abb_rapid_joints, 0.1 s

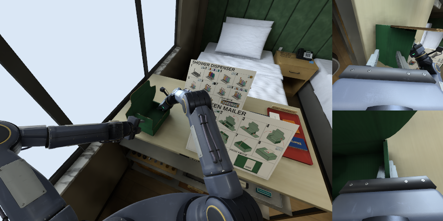R joints -7 73 -26 53 55 42 -88, 730 -110 24, 40 49 -77, 76 -65 -1, 9. L joints 23 54 44 112 59 -26 -24, 539 27 94, 54 -44 -72, 54 -46 70, 49. Torso joints 534. Base. Head -12 47. Camera 52 -16 728, 67 -14 -73, -21 -98 0
T_ROB_R: MoveAbsJ [-6.8,72.5,-25.6,53.1,55.3,42.3,-87.7], vmax, fine, tool0;
T_ROB_R: g_MoveTo 9.0;
T_ROB_L: MoveAbsJ [22.7,53.6,44.0,112.3,59.4,-26.1,-24.1], vmax, fine, tool0;
T_ROB_L: g_MoveTo 48.9;
Set_torso [534.4];
Set_base [0.0,0.0,0.0];
Set_head [-12.0,47.0];

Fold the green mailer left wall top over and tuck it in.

T_ROB_R: MoveAbsJ [-6.5,72.5,-25.1,53.3,55.6,41.9,-88.3], vmax, fine, tool0;
T_ROB_R: g_MoveTo 0.0;
T_ROB_L: MoveAbsJ [16.4,56.2,41.5,108.8,60.9,-33.5,-22.8], vmax, fine, tool0;
T_ROB_L: g_MoveTo 60.2;
Set_base [-0.1,-0.2,0.0];
